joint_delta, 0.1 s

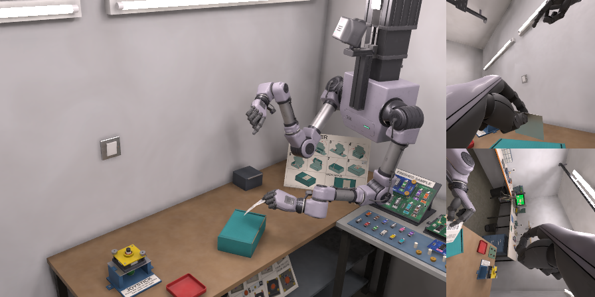R joints 40 -16 122 25 -106 -69, 581 -97 453, 73 7 -68, 13 97 23, 0, tips 32 78 95, 26 110 121, 5 40 64, -11 38 59, -27 36 54. L joints 2 -6 104 69 -39 -41, 561 57 185, 50 -71 -49, -68 3 -73, 0, tips 15 -42 124, 21 -51 125, 5 -44 63, -12 -43 56, -28 -40 51. Torso joints 602. Base. Camera 1342 1453 1119, -35 -84 -40, -93 38 2

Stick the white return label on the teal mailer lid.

R463521473518521527500t500500500i500500500m500500500r500500501l500500500 L556509420547508478500t503492497i499509496m500500500r500500501l500500500 B500500500
